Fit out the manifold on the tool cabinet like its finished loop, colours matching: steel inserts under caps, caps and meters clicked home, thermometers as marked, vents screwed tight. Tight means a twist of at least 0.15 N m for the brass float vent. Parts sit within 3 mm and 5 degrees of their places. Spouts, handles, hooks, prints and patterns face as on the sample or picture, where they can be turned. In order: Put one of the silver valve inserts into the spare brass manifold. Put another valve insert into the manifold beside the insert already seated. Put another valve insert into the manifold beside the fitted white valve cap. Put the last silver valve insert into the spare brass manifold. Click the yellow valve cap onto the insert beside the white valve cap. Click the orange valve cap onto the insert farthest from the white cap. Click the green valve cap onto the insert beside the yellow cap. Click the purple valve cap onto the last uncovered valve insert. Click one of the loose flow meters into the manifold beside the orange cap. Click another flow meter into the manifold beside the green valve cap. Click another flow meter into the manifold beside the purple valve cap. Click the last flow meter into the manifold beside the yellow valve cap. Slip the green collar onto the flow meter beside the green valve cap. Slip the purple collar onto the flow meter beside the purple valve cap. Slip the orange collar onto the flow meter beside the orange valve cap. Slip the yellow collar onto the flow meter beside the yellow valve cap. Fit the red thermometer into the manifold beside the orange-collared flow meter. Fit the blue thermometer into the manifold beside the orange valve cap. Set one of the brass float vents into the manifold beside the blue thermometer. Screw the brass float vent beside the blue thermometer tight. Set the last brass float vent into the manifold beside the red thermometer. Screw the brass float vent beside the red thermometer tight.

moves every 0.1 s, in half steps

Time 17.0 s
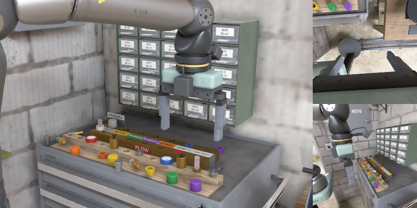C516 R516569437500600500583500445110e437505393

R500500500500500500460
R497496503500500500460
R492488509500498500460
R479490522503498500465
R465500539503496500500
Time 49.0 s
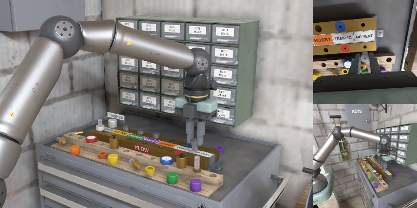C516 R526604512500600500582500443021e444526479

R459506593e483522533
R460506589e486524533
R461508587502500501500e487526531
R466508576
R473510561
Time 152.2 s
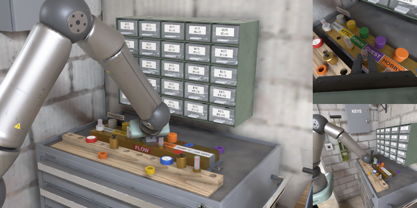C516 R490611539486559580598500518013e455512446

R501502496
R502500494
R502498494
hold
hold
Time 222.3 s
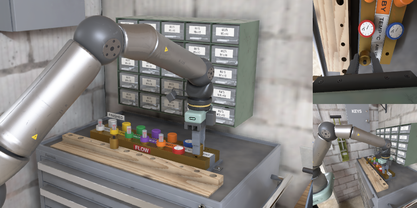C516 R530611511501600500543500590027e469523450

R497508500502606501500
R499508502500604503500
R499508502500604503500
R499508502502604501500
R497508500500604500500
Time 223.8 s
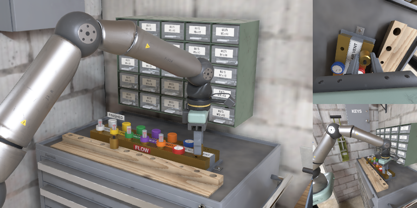C516 R529611511501600500468500405027e456522466

R497510500500604503500
R499510502500606500500
R499510502500606500500
R499510502502604501500
R497510500502604501500
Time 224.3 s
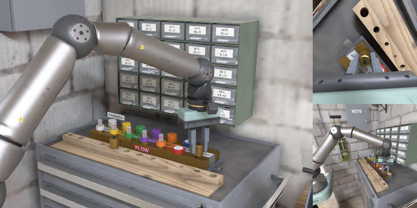C516 R530611511501600500404501473027e453524472

R497510500502604501500
R497510500500596500500
R499510502500562500500
hold
hold
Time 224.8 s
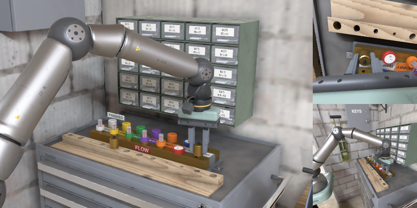C516 R530611511501600500407501538027e450526476

hold
R497510503500500503510
hold
hold
hold
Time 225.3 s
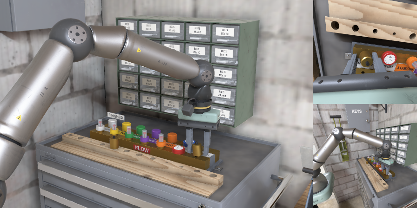C516 R529612511500600500407500538037e450526476

R500500500500476500500
R500500500500432500500
R501500498500402500500
R500500497500394500500
R500500500500392500500
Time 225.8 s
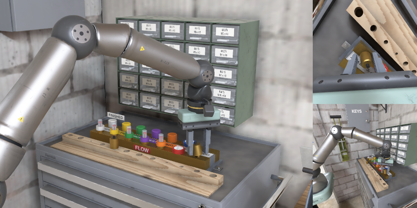C516 R529612511500600500406500465037e453524472

R500500500500392500500
R500500500500392500500
R500500500500392500500
R500500500500392500500
R500500500498392499500
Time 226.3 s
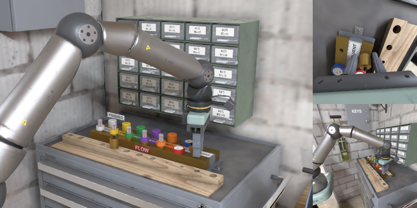C516 R529612511500600500472500404037e457523466

R500500500498392499500
R500500500499392502500
R500502500499392502500
R500502500500392500500
R500500500500392500500
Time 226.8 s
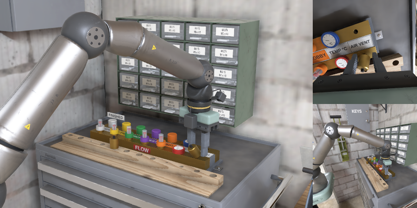C516 R529612511500600500575500434037e461522460

R500500500500392500500
R500500500500392500500
R500500500500392500500
R500500500500392500500
R500500500498392499500e522504477
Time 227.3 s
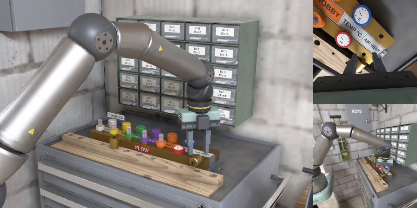C516 R529612511500600500595500530037e466522454

R500500500498392499500
R500502500500392500500
R500500500499392502500
R500500500500392500500
R500502500500392500500
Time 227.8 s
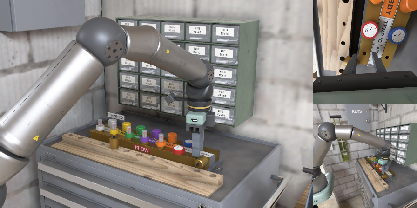C516 R529612511500600500533500594037e471524448

R501502498500392500500
R506504499500392500500
R510508501500392500500
R509514502500416500495
R508518499501460498500
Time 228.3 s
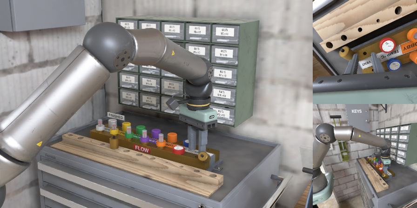C516 R529611511500600499440501580032e475526444

R504512498503490500495
hold
R499498502502500501495
hold
R500500500500500500495
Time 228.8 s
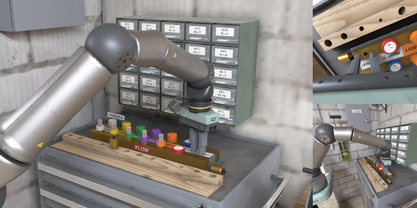C516 R529612511500600500439500579022e476526443

hold
R500500500500500500495
hold
R500500500500500500496
hold
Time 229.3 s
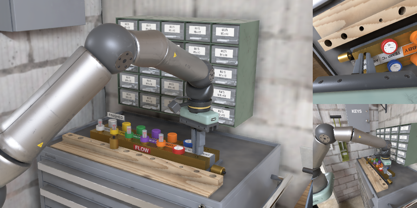C516 R529612511500600500439500579006e476526443

R500500500500500500497
hold
hold
hold
hold
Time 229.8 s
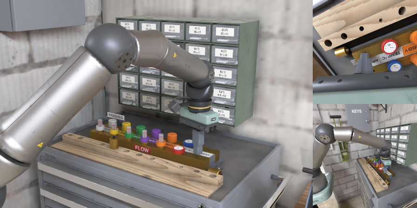C516 R529612511500600500439500579000e476526443

hold
R500500500500546500500
R500500500500592500500
R499500502500606500500
R500500500500608500500
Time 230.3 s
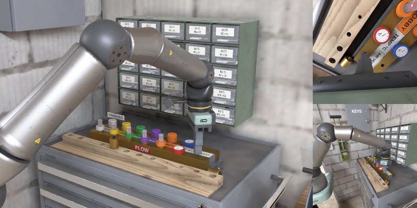C516 R529612511500600500499500600000e473525446

R500500500500608500500
R500500500501608498500
R500500500501608498500
R500500500500608500500
R500500500500608500500
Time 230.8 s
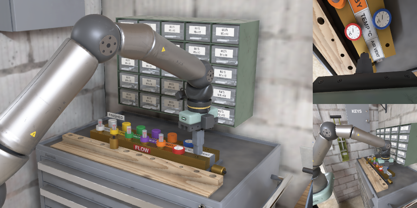C516 R529612511500600500585500552000e468523452

R500500500500608500500
R500500500502608501500
R502502501502608501500
R500502500500608500500
R500500500500608500500
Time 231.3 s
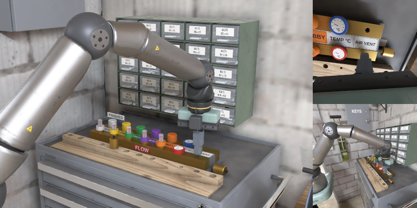C516 R529612511500600500589500454000e463522457

R500500500500608500500
R500500500500608500500
R500500500500608500500
R500500500500608500500
R500502500500608500500
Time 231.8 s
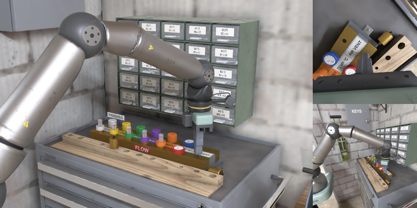C516 R529612511500600500506500400000e459522463

R500502500500608500500
R498500499501608498500
R500500500501608498500
R500500500502608501500
R500500500502608501500
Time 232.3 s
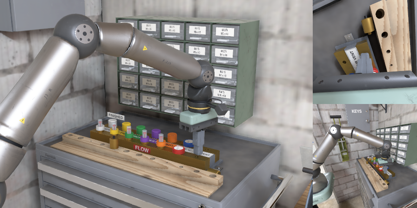C516 R529612511500600500418500443000e455524469

R500500500500608500500
R499500502500608500500
R500500500500608500500
R498500499500600500500
R500502500500562500500
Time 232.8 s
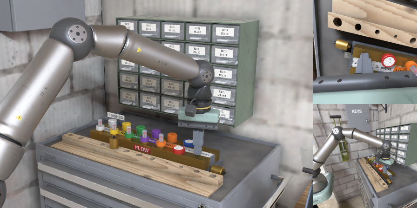C516 R529612511500600500406500535000e451526476

hold
hold
hold
hold
hold
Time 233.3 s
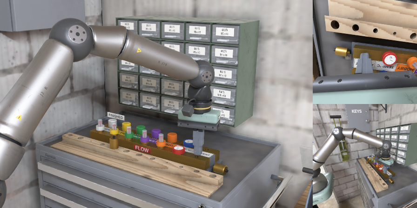C516 R529613511500600500408500538000e450526476

hold
hold
hold
hold
R500500500500500500537
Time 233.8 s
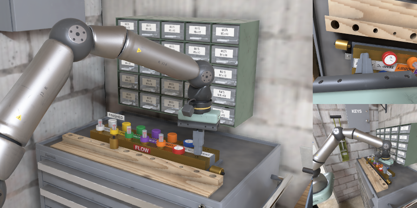C516 R529613511500600500407500538000e450526476

hold
hold
hold
R500500500500498500500
R500500500500464500500
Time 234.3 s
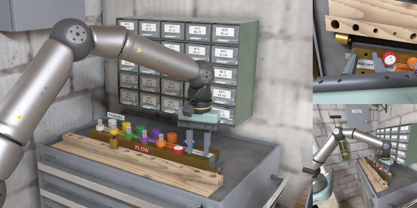C516 R529613511500600500406500534037e450526476

R500500500500420500500
R500498500500398500500
R500500500500392500500
R500500500500392500500
R501500498500392500500
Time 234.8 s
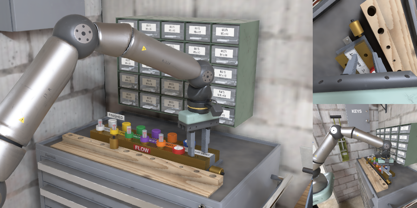C516 R529612511500600500413500450037e454524470

R500500500500392500500
R500500500498392499500
R500500500498392499500
R500500500500392500500
R500500500499392502500
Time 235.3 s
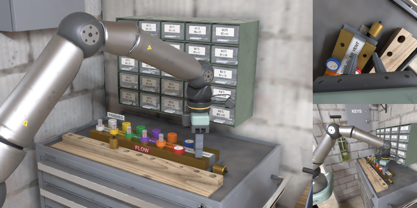C516 R529612511500600500508500400037e458522464

R500500500499392502500
R500500500500392500500
R500500500500392500500
R500500500500392500500
R500500500500392500500
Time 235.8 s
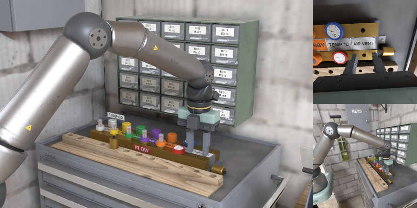C516 R529612511500600500590500456037e463522459

R501500498500392500500
R500500500498392499500
R500502500498392499500
R500500500500392500500
R500500500499392502500
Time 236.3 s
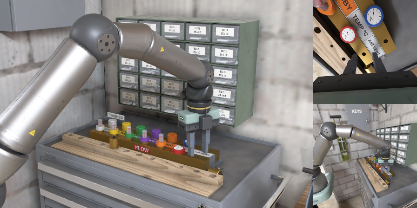C516 R529612511500600500584500554037e467523453

R500500500500392500500
R500500500500392500500e522506474
R500500500500392500500
R500500500500392500500
R500500500498392499500
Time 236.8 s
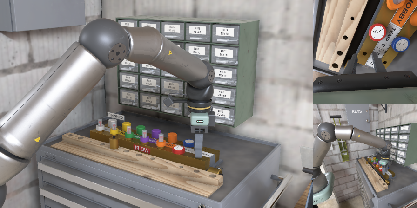C516 R529612511500600500497500600037e473524447

R500500500498392499500
R500500500500396500500
R500500500500430500500
R500500500500472500500
hold
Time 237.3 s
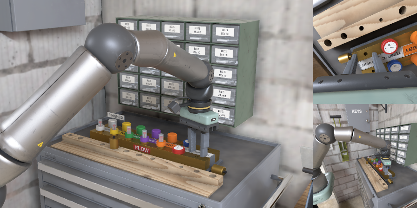C516 R529612511501600500439500579037e476526443

R500500500500500500495
hold
R500500500500500500495
hold
R500500500500502500495
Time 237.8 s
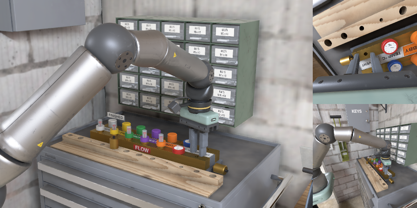C516 R529612511501600500439500579022e476526443

hold
R500500500500500500495
hold
R500500500500500500495
hold
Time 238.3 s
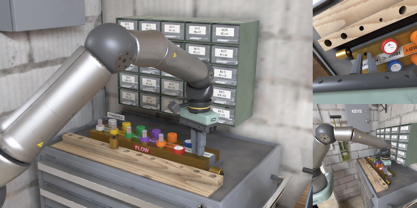C516 R529612511501600500439500579012e476526443

R500500500500500500496
hold
R500500500500500500497
hold
hold
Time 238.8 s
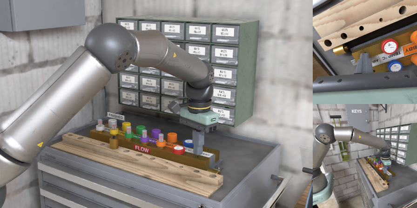C516 R529612511501600500439500579000e476526443

hold
hold
hold
R500500500500546500500
R500500500502592501500
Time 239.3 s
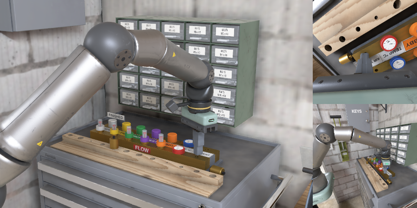C516 R529613511500600500460500592000e475526444

R499500502502606501500
R500500500500608500500
R500500500500608500500
R500500500500608500500
R500500500500608500500
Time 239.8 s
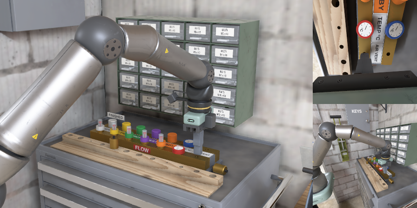C516 R529613511500600500557500582000e470523449

R500500500500608500500
R498500499500608500500
R500500500500608500500
R500500500500608500500
R500500500500608500500
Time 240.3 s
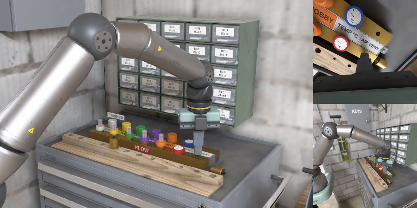C516 R529612511500600500600500503000e465522455

R500500500500608500500
R500502500500608500500
R500502500500608500500
R500500500500608500500
R500500500501608498500
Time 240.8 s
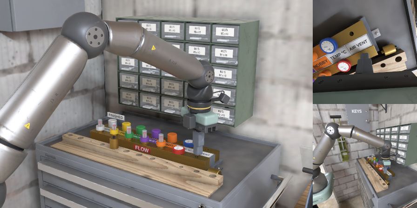C516 R529613511500600500546500411000e461522461

R500500500501608498500
R500500500500608500500
R500500500502608501500
R500500500500608500500
R500500500500608500500
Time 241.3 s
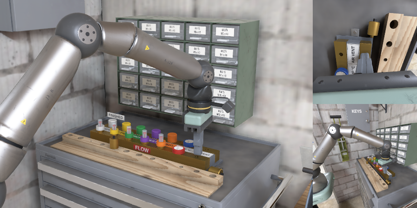C516 R529613511500600500447500415000e456523467

R499502502500608500500
R498500499500608500500
R500500500501608498500
R502502501501608498500
R500500500500608500500
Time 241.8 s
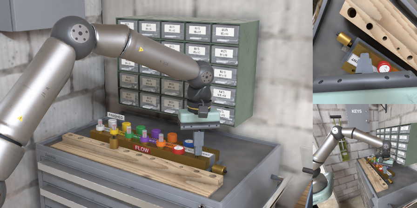C516 R529613511500600500400500501000e452525474

R500500500500600500500
R500500500500562500500
R500500500500522500500
hold
hold
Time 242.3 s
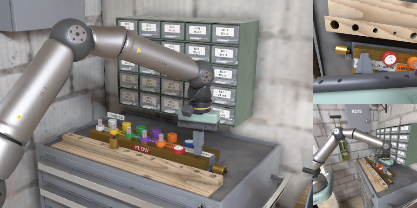C516 R529613511500600500408500539000e450526477

hold
hold
hold
hold
hold
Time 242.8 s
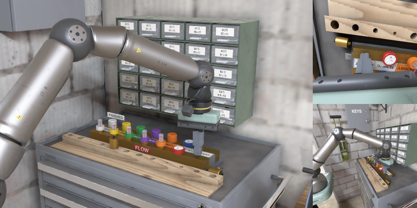C516 R529613511500600500408500538000e450526477

R500500500500500500537
hold
hold
hold
R500500500500498500500
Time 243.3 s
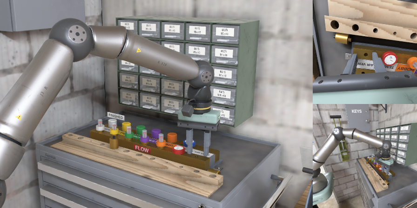C516 R529613511500600500408500538037e450526477

R500500500500468500500
R500500500500424500500
R500500500500398500500
R500500500500392500500
R501500498500392500500
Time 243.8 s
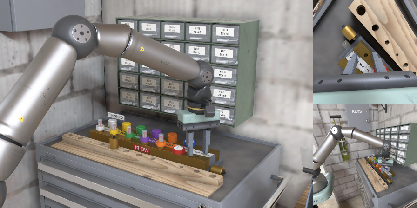C516 R529613511500600500404500471037e453524472

R501500498500392500500
R500500500500392500500
R499500502499392502500
R500500500500392500500
R500500500500392500500
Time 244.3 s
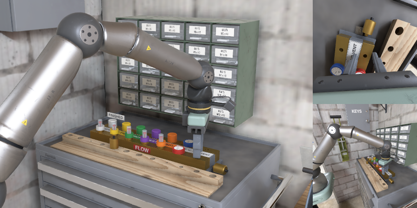C516 R529613511500600500485500401037e457523466

R500500500498392499500
R500500500498392499500
R500500500499392502500
R501500498499392502500
R500500500500392500500
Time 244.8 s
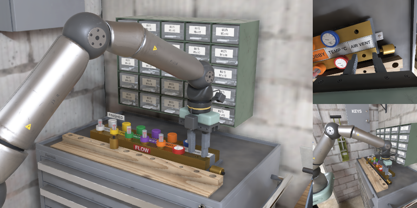C516 R529613511500600500577500436037e462522460

R498500499500392500500
R500500500500392500500
R500502500500392500500
R500500500500392500500
R500500500498392499500
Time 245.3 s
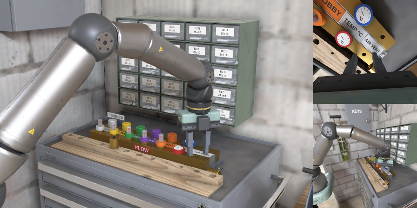C516 R529613511500600500594500533037e466522454

R500500500498392499500e522506474
R500500500500392500500
R501500498500392500500
R499500502500392500500
R499500502499392502500
